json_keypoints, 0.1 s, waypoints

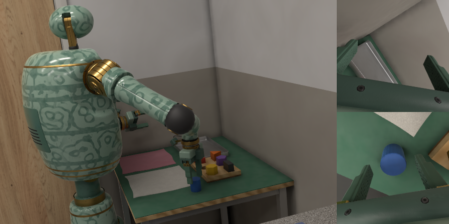R 316 -303 57, 1 0 -100, 90 43 1, 71. L 450 221 188, 99 -14 -5, -6 -70 71, 110. Base. Camera -538 -1502 656, 53 82 -22, 82 -56 -12
{"right": {"points": [315.1, -302.4, 176.9, 275.1, -322.3, 56.7, 356.8, -283.1, 57.2]}, "left": {"points": [331.3, 237.9, 193.8, 445.8, 175.7, 234.4, 454.2, 266.7, 142.0]}, "base": [0.0, 0.0, 0.000]}

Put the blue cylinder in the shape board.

{"right": {"points": [315.3, -303.5, 158.8, 275.9, -322.7, 38.3, 357.4, -283.2, 39.4]}, "left": {"points": [330.8, 237.9, 193.8, 445.3, 175.6, 234.3, 453.8, 266.7, 142.0]}, "base": [-0.3, 0.2, 0.000]}
